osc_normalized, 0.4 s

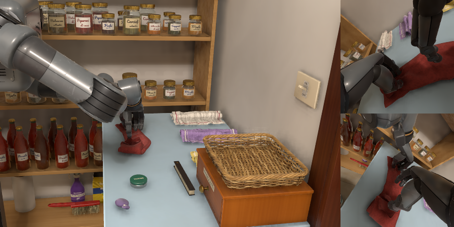R 424 130 64, 1 -4 -100, 23 97 -3, 57, tips 17 10 124, 27 82 125, 6 83 125, -16 81 121. L 431 274 19, 2 0 -100, -96 -28 -2, 14, tips 17 -31 123, 25 -61 124, 6 -63 124, -13 -57 121. Base. Camera 342 -1144 630, 17 92 -36, 99 -16 4

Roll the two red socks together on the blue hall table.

[-0.036, -0.193, 0.007, 0.170, -0.046, -0.024, 0.04, -0.003, 0.014, -0.003, -0.002, -0.014, -0.003, 0.000, -0.016, 0.000, -0.001, 0.000, 0.000, 0.000, 0.000, 0.000, 0.000, 0.000, 0.000, 0.68, 0.000, 0.000, 0.000, 0.000, 0.000, 0.000, 0.000, 0.000, 0.000, 0.000, 0.000, 0.000, 0.000, 0.000, 0.000]
